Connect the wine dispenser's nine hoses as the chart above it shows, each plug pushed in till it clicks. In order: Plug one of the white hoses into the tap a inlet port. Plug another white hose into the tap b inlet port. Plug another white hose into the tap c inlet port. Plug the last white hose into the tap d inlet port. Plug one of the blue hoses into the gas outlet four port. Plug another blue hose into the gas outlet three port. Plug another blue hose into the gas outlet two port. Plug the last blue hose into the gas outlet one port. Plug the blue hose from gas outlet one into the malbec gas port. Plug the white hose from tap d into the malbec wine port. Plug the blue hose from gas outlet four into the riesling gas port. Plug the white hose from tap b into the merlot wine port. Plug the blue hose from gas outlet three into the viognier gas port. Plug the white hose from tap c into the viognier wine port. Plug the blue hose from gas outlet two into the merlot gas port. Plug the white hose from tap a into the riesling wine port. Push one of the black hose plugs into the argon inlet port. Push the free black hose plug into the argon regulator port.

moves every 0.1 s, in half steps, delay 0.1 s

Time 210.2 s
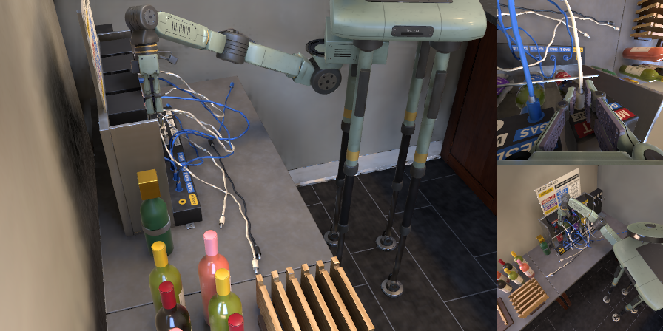C539 R426701571506592461526460412014e481693643

R487502498496504505500
R504502502497502499500
R506502503499500498500
hold
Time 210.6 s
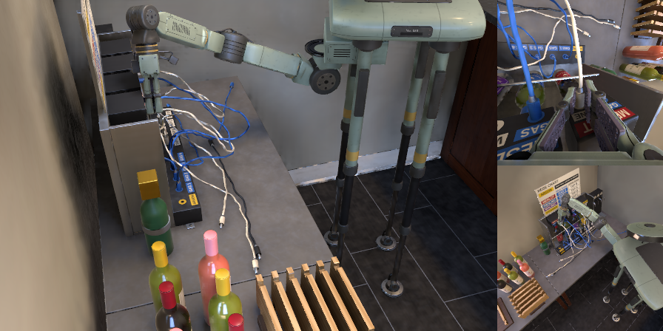C539 R426701571505591460525460412014e479693647

hold
R500498500500500500500 B500500500
hold
hold
hold
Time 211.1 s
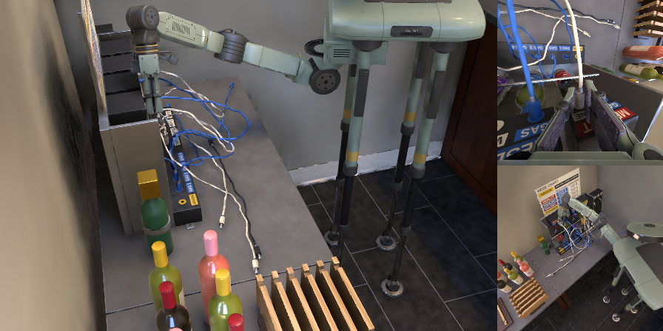C539 R426701571505591460526460412014e479694647

R500500500500500500513
hold
hold
hold
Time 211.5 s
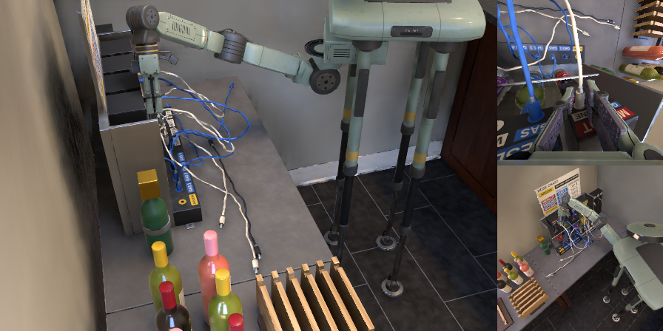C539 R426701571505591460526460412027e479693647

R501498502
R505484509
R513466518499500498500
R537454525501504497500
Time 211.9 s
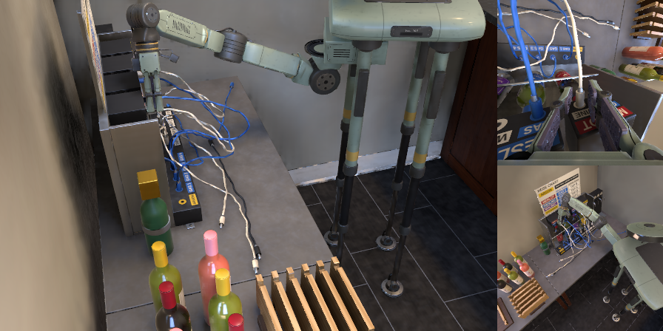C539 R426698572505591459526459412027e479693647

R563452526503510498500
R583462524505520497500
R594478525509530495500e496490574
R594496536509534492500
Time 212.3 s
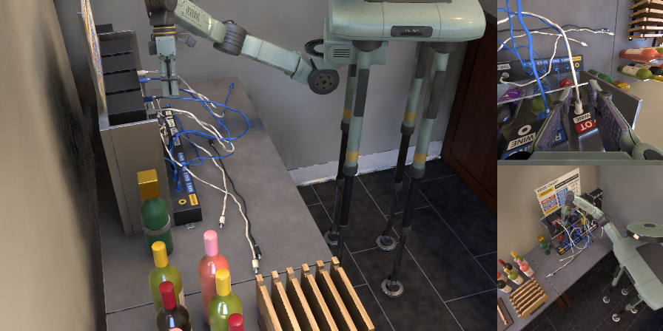C539 R443689578502593462512462408027e479690661

R589508551509534492500
R579520566509536492500
R568528574509534492500
R562532580509534492500e511506588
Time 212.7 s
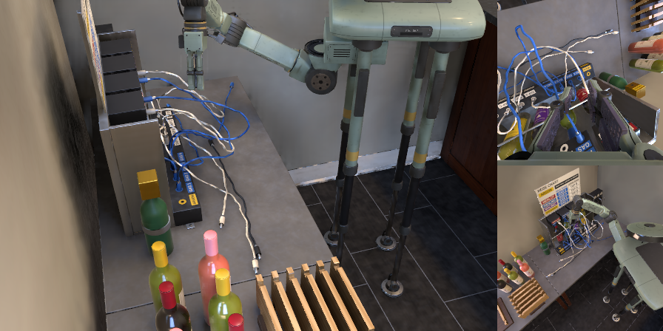C539 R458692589496595468489468406027e478690674

R554534582509534492500e516504585
R552536583509536492500e521504582
R550538584511536491500
R550536584511534491500
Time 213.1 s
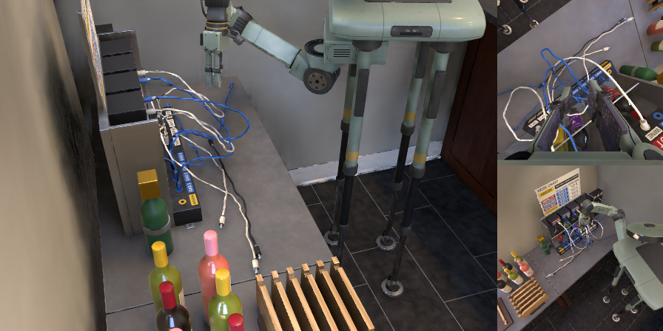C539 R470699606493597475464474410027e482692693

R552536583509534492500
R553536585509536492500
R553538585509536492500
R551538586511536491500
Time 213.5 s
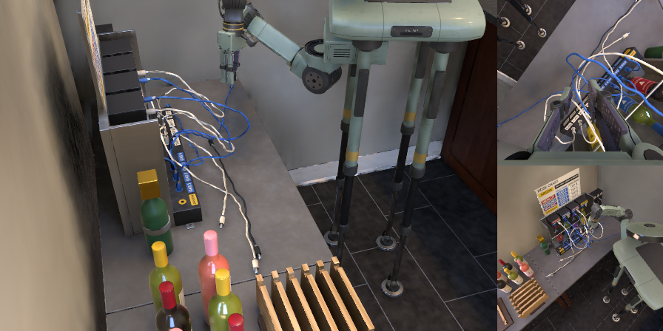C539 R481707624492598483441482421027e488694710

R551536586511536491500
R553536585509536492500e571496577
R554536587509536492500e595484582
R554536587509536492500e595492575
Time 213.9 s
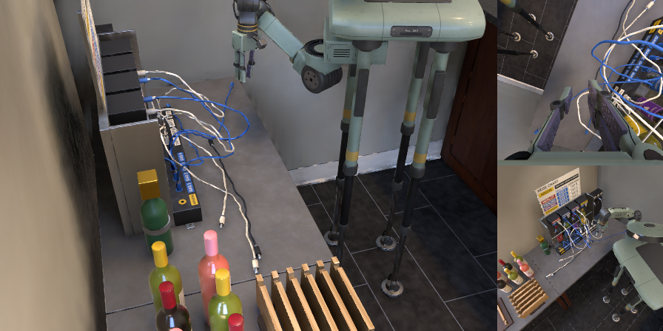C539 R494716645493600493420490441027e506694730

R552536583510534494500e596498563
R551536582510534494500e610494560
R548532576509532492500e603502552
R541526564508528493500e592500537
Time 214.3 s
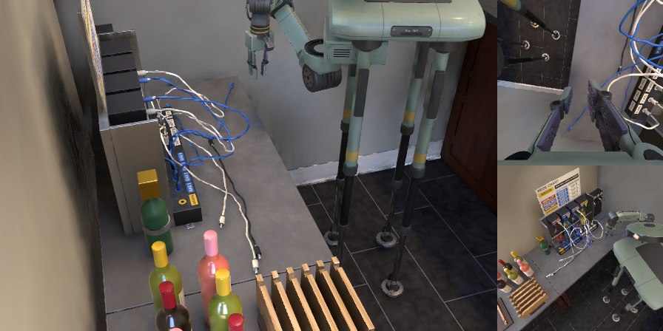C539 R505723662496600501407497463027e528694743

R528520546506520494500e580494524
R517512525e554490511
R506504510502504499500
hold
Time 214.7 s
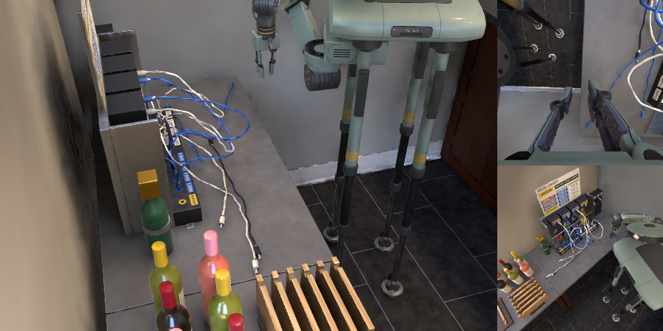C539 R509726668499600504404500471027e539693746

hold
hold
B505505500
B515513500
B524521500
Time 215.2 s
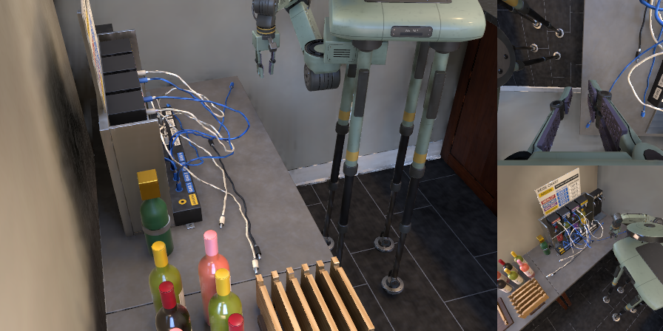C539 R508726668498600504404500472027e537693745

B527523500
B520518500
B509508500
hold
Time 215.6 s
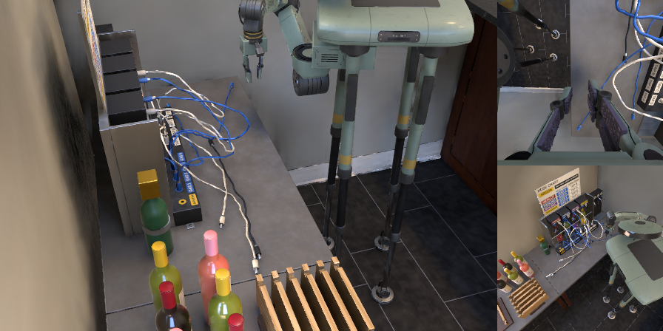C539 R496726660499600504404500472027e527693738

hold
hold
hold
hold
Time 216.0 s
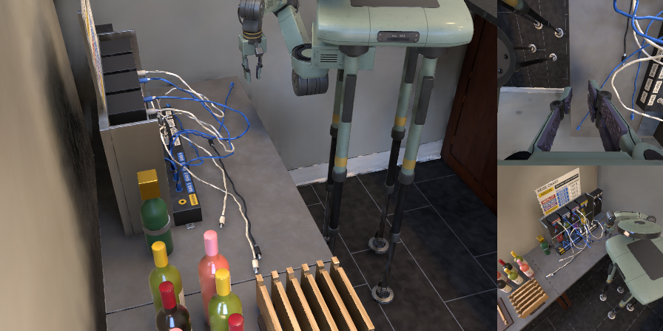C539 R497726660499600504404500472027e528693738

R498500504500500500525
R485506518
R468512537e523514512
R450520558e538518515
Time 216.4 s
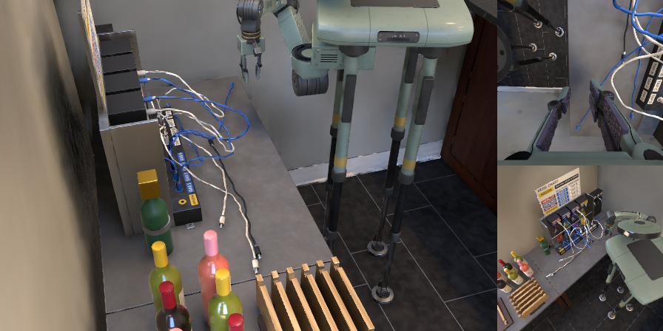C539 R495727663499600504404500471036e528694739

R439524571e533528518
R433526580e536520514
R427526583e534512511
R429526582e531498503
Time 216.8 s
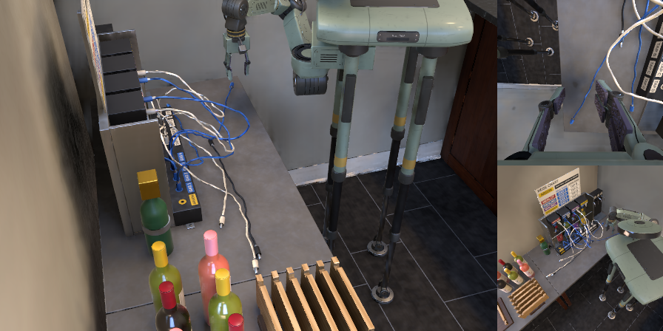C539 R480733680500600504404501472052e537699743

R429528582e518504504
R428528584e499518507
R431530581e487528510
R433540577e485526506
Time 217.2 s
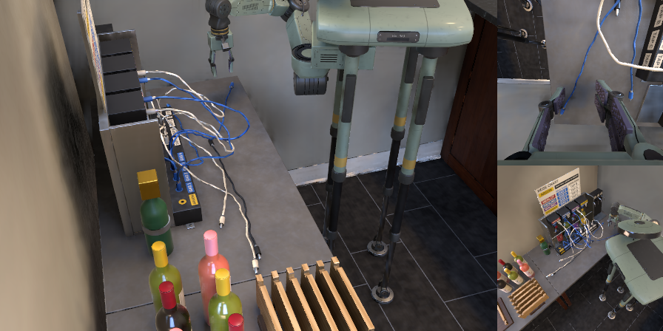C539 R465739698500600504404501472052e538702744

R432550575e493504499
R441564566e494506501
R448576559e488524507
R462590542e488544511
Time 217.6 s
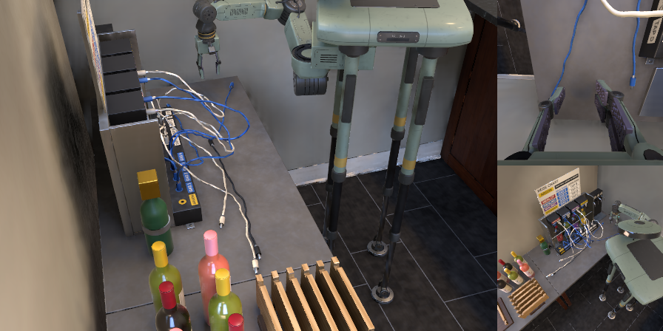C539 R452752712500600504404501472052e535706745

R475592525e493546511
R488576511e498536508
R496558505
R500530500
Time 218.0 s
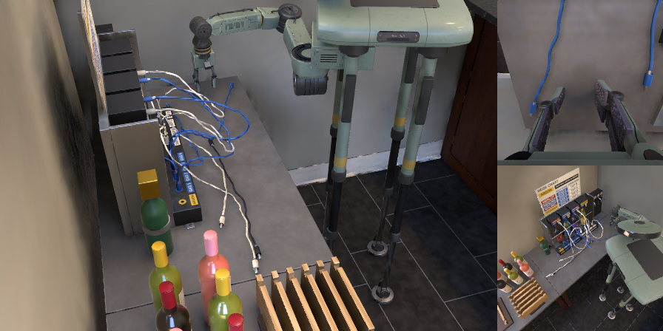C539 R449768716499600504404500472052e533713746

hold
hold
hold
R512496514500506500500
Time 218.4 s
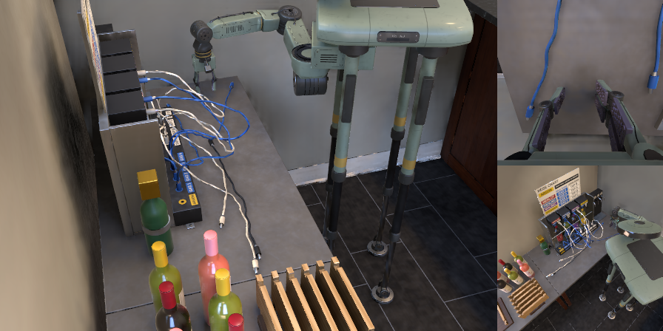C539 R449770716499600504404500472052e534715747

R527492528500516500500
R544486544500524500500
R554484554500530500500
R561486562500534500500e573490500
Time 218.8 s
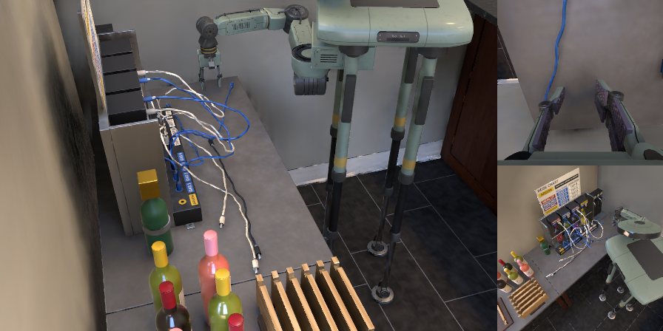C539 R457768725499600505401500487052e544714748

R563490563500536500500e576488496
R563496563500532500500
R556504558499524498500
R540516542499512498500
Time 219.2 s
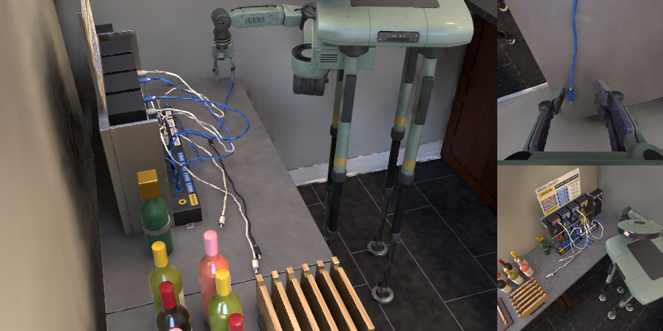C539 R469766736500600504400499508052e557713747

R523524524
R509518508
hold
hold
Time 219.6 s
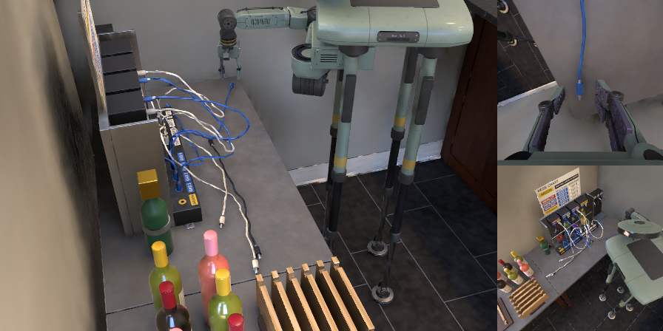C539 R474770741501600504401500512052e563716747

R500500500
hold
hold
hold
R501502502
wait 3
R500510500500500500469
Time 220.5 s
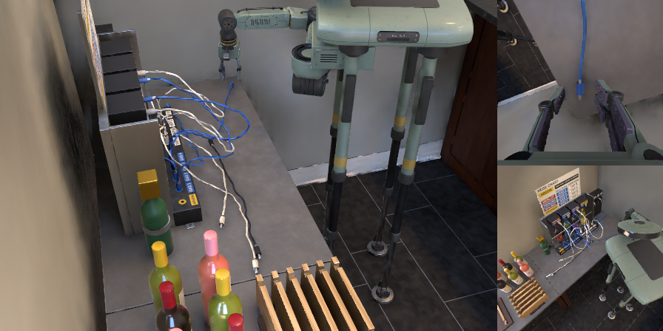C539 R474770741501600504401500512052e563716747

R499520498
R499528498
R500528500
R501528502e503506501
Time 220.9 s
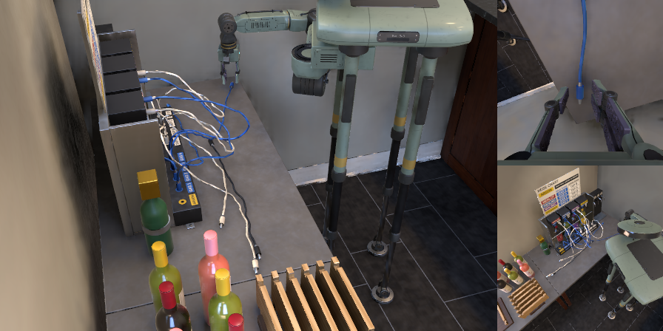C539 R474775741501600504401500512031e563719747

R500528500
R500526500
R500522500
hold
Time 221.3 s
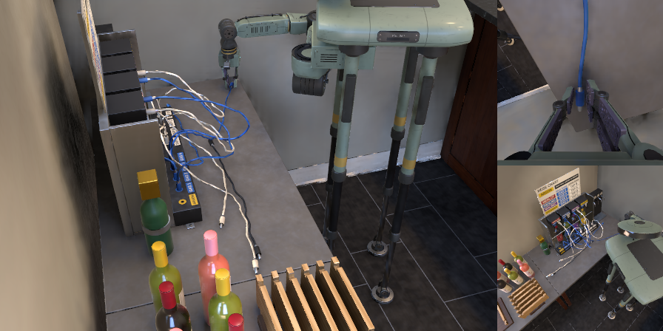C539 R474781741501600504401500512021e563721747

R500502500
R500500500500500500479
hold
hold
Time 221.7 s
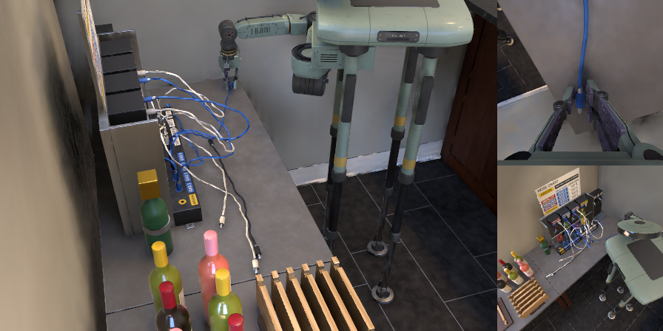C539 R474781741501600504401500512015e563721747

hold
hold
hold
hold
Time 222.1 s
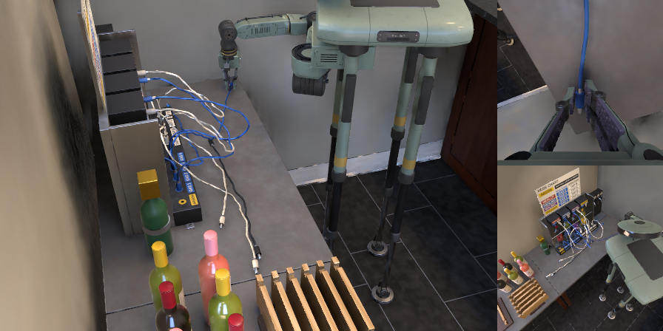C539 R474781741501600504401500512014e563721747

hold
hold
hold
R501478497
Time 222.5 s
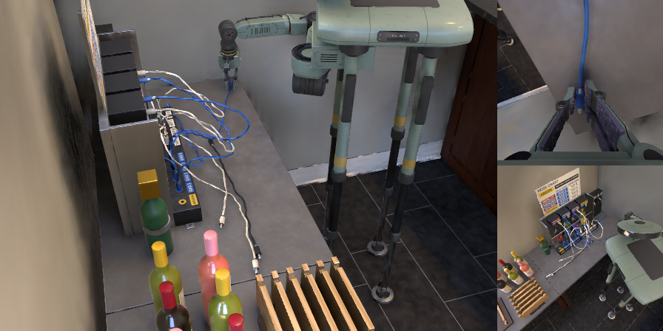C539 R474781741501600504401500512014e563721747

R502450495500498500500
R502424492499486503500
R500410488496474505500e508470493
R499402482492466507500e507466492
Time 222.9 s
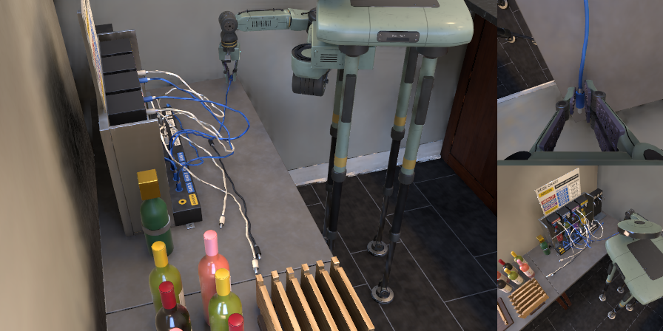C539 R474769740499600504400499505014e564718747

R497400479491464508500e503472494
R495402475492464509500e500478496
R493408472492466514500e501488497
R490416471491468517500e499494498
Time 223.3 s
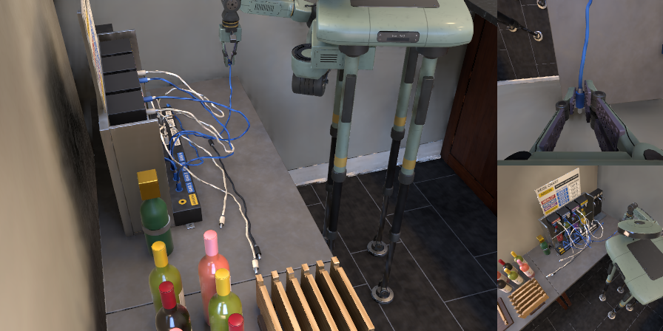C539 R473748735492600497402492480014e565711745

R488418467492470518500e496498500
R486420464493470520500e494498501
R485422462493470520500e492498502
R486424460493468520500e483498503
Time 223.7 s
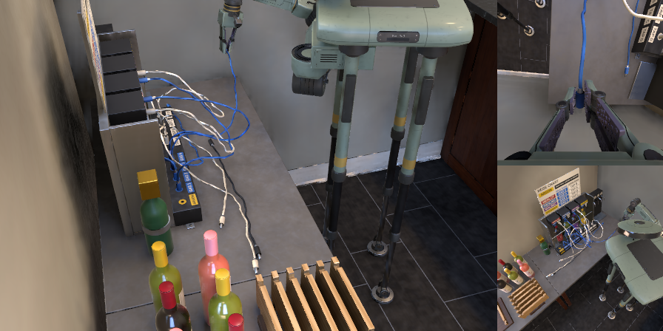C539 R471731728480597489412477459014e565710745

R485424458494468522500e480496502
R483424454496468521500
R481422451496468518500
R477422444499468514500
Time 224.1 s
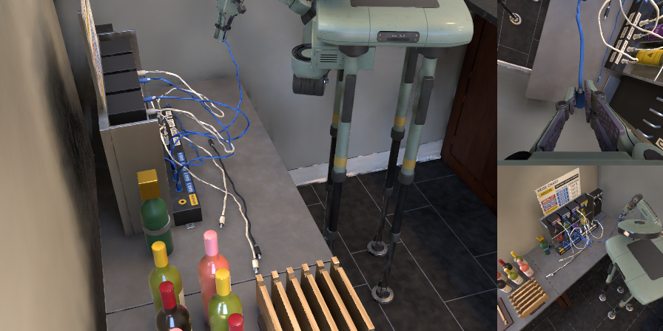C539 R468714718469593480428463441014e561709745

R476424438500466512500e444466495
R474430430500464509500e439460491
R471438425500464509500e436464488
R466448416503464510500e428468486
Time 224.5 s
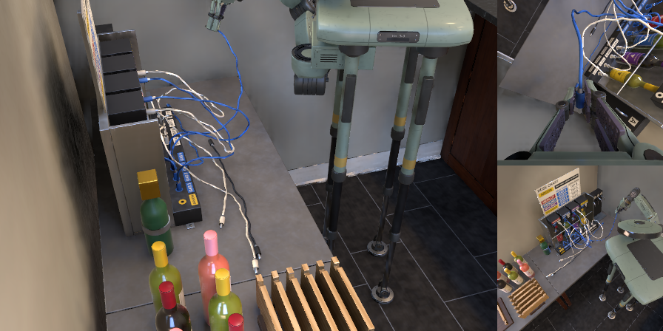C539 R462698705468590471449458425014e549702744

R463458411503464510500e427472484
R462474409500464509500e428480483
R460488405500464509500e427488481
R459502404500464509500e425494481
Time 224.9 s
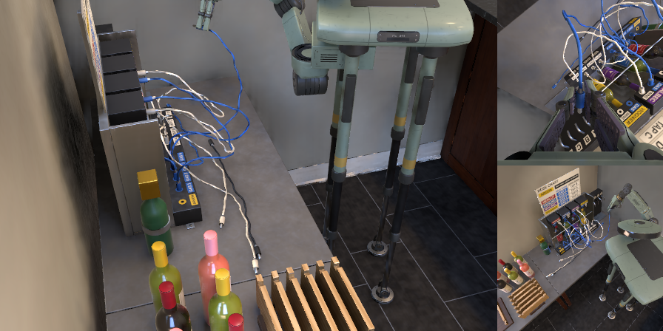C539 R454691683471589464477457413014e530695740

R456508403500464509500e423498477
R453512409501464506500e419498470
R449514414503464501500e411496461
R445518423503466494500e408492451
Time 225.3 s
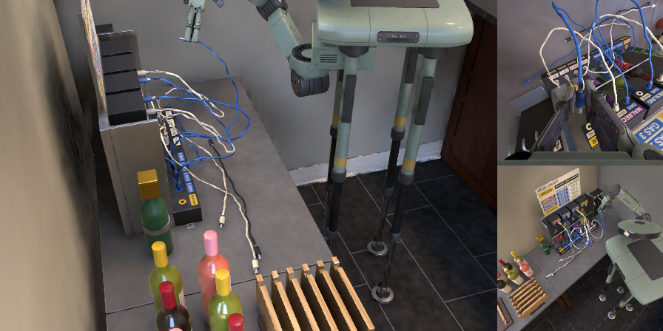C539 R443693663479589459503458409014e511694733

R439522438505468488500
R433526455505470484500
R424528467504470482500
R416526474504476486500
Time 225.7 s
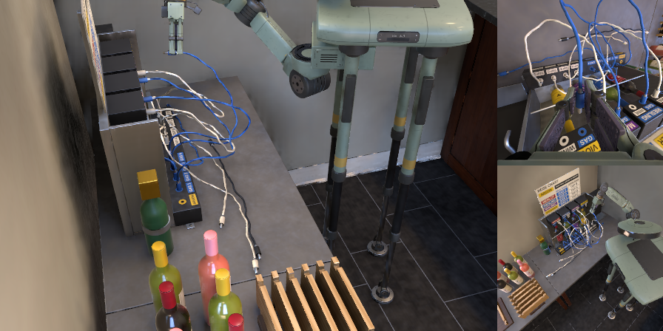C539 R431697653497591459518460410014e496694723

R413522476502484492500e430498422
R429512480
R446504487
R472498495
